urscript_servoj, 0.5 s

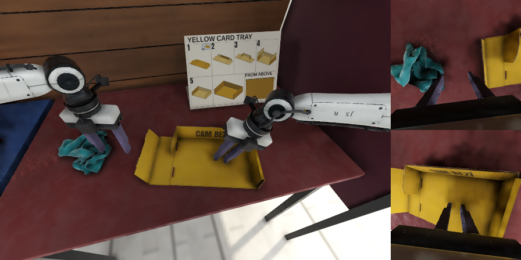R joints 89 44 -107 107 -85 53 -118, 437 -90 21, 3 39 -92, -4 -92 -39, 27. L joints 96 55 -102 106 91 -81 48, 446 264 68, 0 -1 -100, -6 -100 1, 75. Torso joints 328. Base. Head 0 49. Camera 146 0 495, 66 0 -75, 0 -100 0
servoj([1.5605, 0.7597, -1.8632, 1.8641, -1.4833, 0.9212, -2.0628]) # right
rq_move(201) # right
servoj([1.6730, 0.9563, -1.7879, 1.8529, 1.5946, -1.4208, 0.8314]) # left
rq_move(106) # left
set_torso([0.328])
set_base([0.000, 0.000, 0.0000])
set_head([-0.0012, 0.8496])

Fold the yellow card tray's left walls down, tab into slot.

servoj([1.5394, 0.7554, -1.8724, 1.8511, -1.4878, 0.9073, -2.0741]) # right
rq_move(198) # right
servoj([1.6379, 0.9554, -1.7995, 1.8388, 1.5631, -1.3893, 0.8231]) # left
rq_move(112) # left
set_base([0.000, 0.000, -0.0001])
set_head([-0.0022, 0.8479])
